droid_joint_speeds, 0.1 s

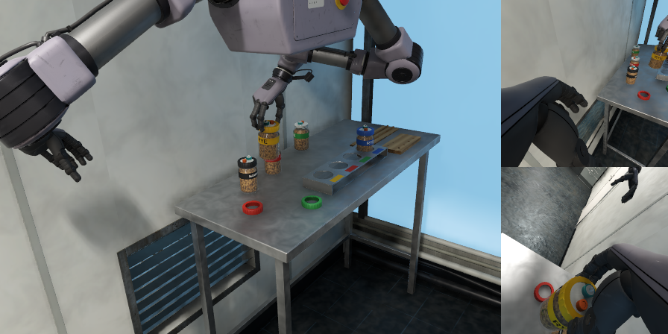R joints -27 38 138 59 -75 -55, 281 -252 269, 12 -3 -99, 18 98 -1, 57, tips 12 11 124, 24 82 125, 5 84 125, -12 43 56, -28 40 51. L joints -16 66 116 102 -58 -19, 352 332 323, -31 -39 -87, -77 64 -2, 87, tips 15 4 124, 25 -97 126, 5 -98 126, -15 -98 121, -38 -95 107. Torso joints 742. Base. Camera -559 744 687, 63 -67 -39, -75 -66 -7

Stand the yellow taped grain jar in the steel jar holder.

[-0.52, 0.93, -0.24, 0.40, 1.11, -0.10, 0.56, 0.000, 0.000, 0.000, 0.000, 0.000, 0.000, 0.000, 0.000, 0.000, 0.000, 0.000, 0.000, 0.000, 0.000, 0.000, 0.00, 0.01, 0.00, 0.01, 0.01, -0.01, 0.09, 0.000, 0.000, 0.000, 0.000, 0.000, 0.000, 0.000, 0.000, 0.000, 0.000, 0.000, 0.000, 0.000, 0.000, 0.000, 0.000, 0.000, 0.000, 0.00]
